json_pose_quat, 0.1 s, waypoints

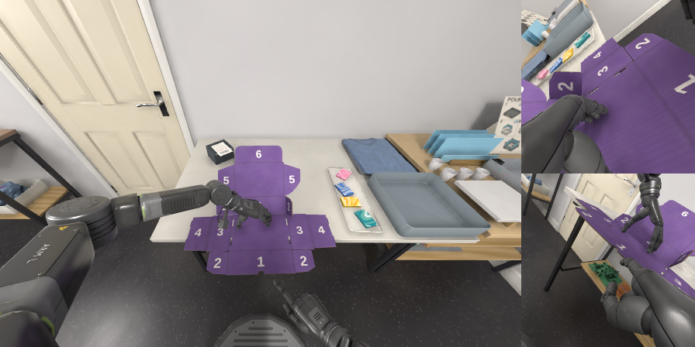R 187 -100 732, 19 24 -95, 82 50 29, 0, tips 32 78 95, 26 143 96, 5 40 64, -10 38 59, -22 37 54. L 450 28 795, 1 -2 -100, -11 99 -2, 96, tips 16 10 123, 21 -106 124, 3 -108 125, -13 -107 122, -28 -104 102. Base. Head 0 41. Camera 85 0 1409, 73 0 -68, 0 -100 0
{"right": {"position": [0.187, -0.100, 0.732], "rotation": [0.023, 0.475, 0.866, 0.153], "gripper": 0.000, "thumb": [0.032, 0.078, 0.095], "index": [0.026, 0.143, 0.096], "middle": [0.005, 0.040, 0.064], "ring": [-0.010, 0.038, 0.059], "little": [-0.022, 0.037, 0.054]}, "left": {"position": [0.450, 0.028, 0.795], "rotation": [0.004, -0.053, 0.999, -0.010], "gripper": 0.096, "thumb": [0.016, 0.010, 0.123], "index": [0.021, -0.106, 0.124], "middle": [0.003, -0.108, 0.125], "ring": [-0.013, -0.107, 0.122], "little": [-0.028, -0.104, 0.102]}, "base": [0.000, 0.000, 0.000], "head": [0.001, 0.721]}

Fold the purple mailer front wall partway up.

{"right": {"position": [0.188, -0.060, 0.702], "rotation": [0.006, 0.505, 0.839, 0.203], "thumb": [0.032, 0.078, 0.094], "index": [0.027, 0.144, 0.096], "ring": [-0.010, 0.037, 0.060], "little": [-0.022, 0.037, 0.055]}, "left": {"position": [0.448, 0.029, 0.789], "rotation": [-0.004, -0.054, 0.999, 0.002], "thumb": [0.016, 0.008, 0.123], "middle": [0.004, -0.105, 0.126], "ring": [-0.012, -0.107, 0.122], "little": [-0.029, -0.105, 0.102]}, "base": [0.000, 0.000, 0.001], "head": [-0.003, 0.720]}
